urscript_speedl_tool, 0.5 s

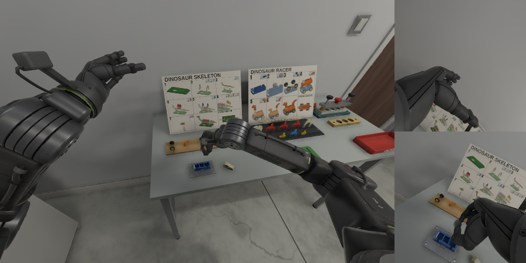R 22 450 382, -30 95 -6, -19 0 98, 5, tips 15 26 90, 15 49 92, 6 37 56, -9 35 49, -18 34 45. L -143 108 337, 74 -11 67, 67 -2 -74, 81, tips 13 10 103, 18 -89 104, 3 -89 105, -11 -90 102, -24 -88 86. Base. Camera 576, 0 68 73, 100 0 0

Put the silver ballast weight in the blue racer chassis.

speedl(in_tool([-0.028, 0.012, 0.090, 0.00, 0.00, 0.00]), a=5) # right
rq_move(255) # right
set_thumb([0.000, 0.000, 0.000]) # right
set_index([0.000, 0.000, 0.000]) # right
set_middle([0.000, 0.000, 0.000]) # right
set_ring([0.000, 0.000, 0.000]) # right
set_little([0.000, 0.000, 0.000]) # right
speedl(in_tool([0.000, 0.000, -0.001, 0.00, 0.00, 0.00]), a=5) # left
rq_move(0) # left
set_thumb([0.000, 0.000, 0.000]) # left
set_index([0.000, 0.000, 0.000]) # left
set_middle([0.000, 0.000, 0.000]) # left
set_ring([0.000, 0.000, 0.000]) # left
set_little([0.000, 0.000, 0.000]) # left
set_base([0.000, 0.000, 0.000])
